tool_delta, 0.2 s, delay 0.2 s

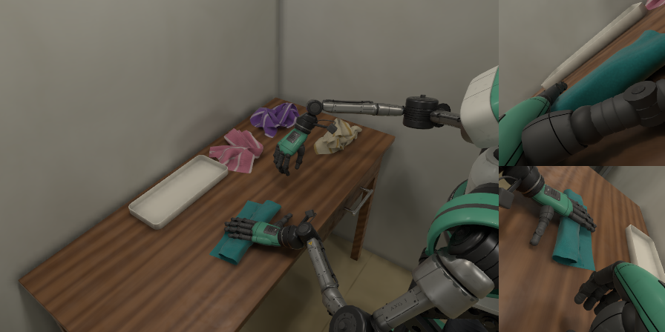R 115 845 1041, 1 100 0, -79 1 -61, 32, tips 15 23 124, 21 70 125, 4 71 125, -12 71 122, -27 72 109. L -20 970 822, -40 90 17, 81 44 -39, 96, tips 122 -2 32, 27 -145 95, 4 -153 102, -18 -145 98, -39 -125 82. Base. Camera 1708, -2 62 78, 100 4 0

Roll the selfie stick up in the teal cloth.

R499501501500500500501t500500500i500501500m500501500r500500500l500501500 L499499492499501499500t500501499i500502502m500501500r500500500l500503504
